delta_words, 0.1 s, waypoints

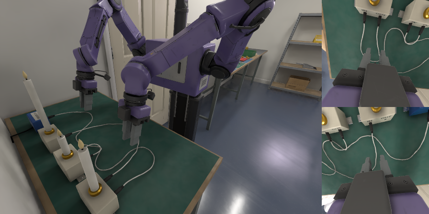R -320 326 563, -14 98 -17, -76 0 65, 28. L -89 326 364, -14 98 -17, -76 0 65, 28. Base. Camera 456, 1 49 87, 100 -3 0

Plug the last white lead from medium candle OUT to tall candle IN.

R right 1 away 1 tipaway 0 L right 1 up 1 away 1 tipaway 0 B500500500
